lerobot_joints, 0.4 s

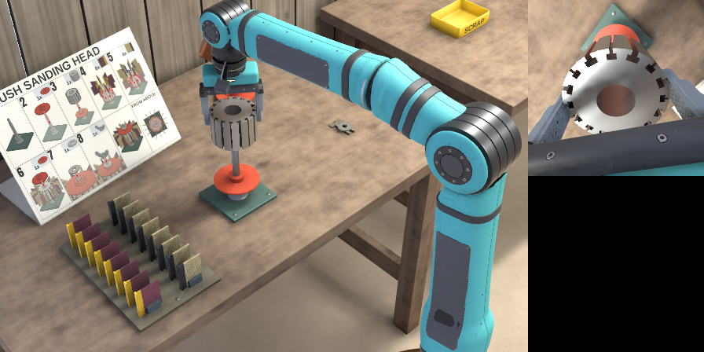R joints -11 -2 95 0 87 42, 628 110 1029, 0 0 -100, 52 86 0, 99. Camera -522 830 2025, 62 -43 -65, -59 -81 -3
{"j1.pos": -11.0, "j2.pos": -2.0, "j3.pos": 94.7, "j4.pos": 0.0, "j5.pos": 87.2, "j6.pos": 42.1, "grip.pos": 90}

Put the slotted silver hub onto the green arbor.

{"j1.pos": -9.1, "j2.pos": -1.5, "j3.pos": 102.5, "j4.pos": 4.1, "j5.pos": 79.3, "j6.pos": 39.5, "grip.pos": 81}
